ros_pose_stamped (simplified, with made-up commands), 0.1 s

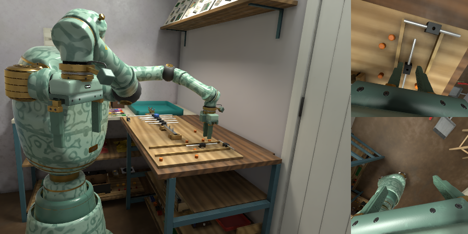R 412 -390 271, 0 0 -100, 0 -100 0, 110. L 577 366 77, 0 0 -100, 64 -77 0, 32. Base. Camera 761 -813 440, -28 93 -23, 95 30 6
right_pose: {position: {x: 0.4119, y: -0.3897, z: 0.2710}, orientation: {x: 1.000, y: 0.000, z: 0.000, w: 0.001}}
right_gripper: {position: 0.1100}
left_pose: {position: {x: 0.5772, y: 0.3656, z: 0.0768}, orientation: {x: 0.940, y: 0.340, z: 0.001, w: 0.000}}
left_gripper: {position: 0.0319}
base: {forward: 0.0000, left: 0.0000, turn_left: 0.000}

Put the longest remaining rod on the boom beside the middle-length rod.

right_pose: {position: {x: 0.4116, y: -0.3897, z: 0.2711}, orientation: {x: 1.000, y: 0.000, z: 0.000, w: 0.000}}
left_pose: {position: {x: 0.5696, y: 0.3598, z: 0.0706}, orientation: {x: 0.940, y: 0.342, z: 0.001, w: 0.000}}
base: {forward: 0.0001, left: -0.0001, turn_left: 0.000}
